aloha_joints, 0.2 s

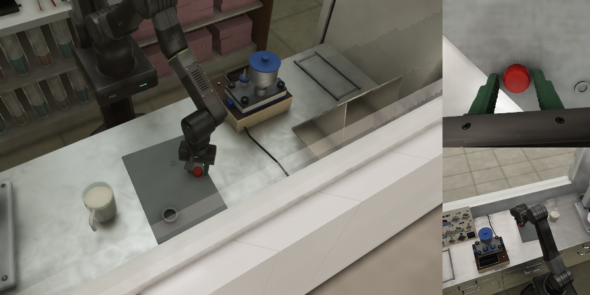R joints -10 56 71 0 53 50, 650 41 28, 0 -1 -100, -64 -77 1, 44. Torso joints 491. Base. Camera 1285 -295 1099, -50 34 -80, 52 85 3
[-0.182, 0.984, 1.240, -0.007, 0.919, 0.879, 0.40, 0.491, 0.000, 0.000, 0.000]

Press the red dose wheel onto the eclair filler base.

[-0.182, 0.989, 1.242, -0.007, 0.910, 0.879, 0.40, 0.491, 0.000, 0.000, 0.000]
